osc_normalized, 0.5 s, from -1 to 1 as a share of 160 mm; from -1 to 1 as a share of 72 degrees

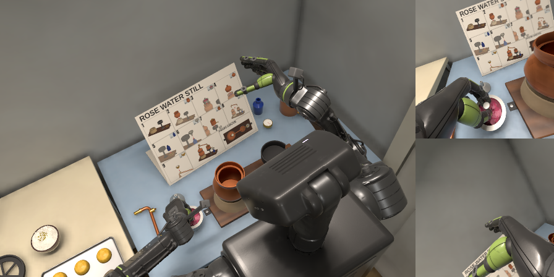R 494 -158 501, 64 72 -26, 76 -65 8, 96, tips 15 -12 123, 21 106 124, 4 106 125, -13 107 122, -28 104 102. L 413 111 73, 5 -33 -94, -99 -11 -2, 11, tips 15 -33 124, 24 -58 125, 7 -59 125, -10 -40 64, -21 -39 58. Base. Camera -159 243 1274, 54 -23 -81, -49 -87 -9

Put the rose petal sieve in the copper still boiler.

[0.000, 0.000, 0.000, 0.000, 0.000, 0.000, -1.00, 0.000, 0.000, 0.000, 0.000, 0.000, 0.000, 0.000, 0.000, 0.000, 0.000, 0.000, 0.000, 0.000, 0.000, 0.000, 0.000, 0.002, 0.155, 0.000, 0.000, 0.000, 1.00, 0.000, 0.016, 0.003, 0.000, 0.000, 0.000, 0.000, 0.000, 0.000, 0.000, 0.000, -0.020, -0.001, -0.004, -0.019, 0.000, 0.000, 0.000]
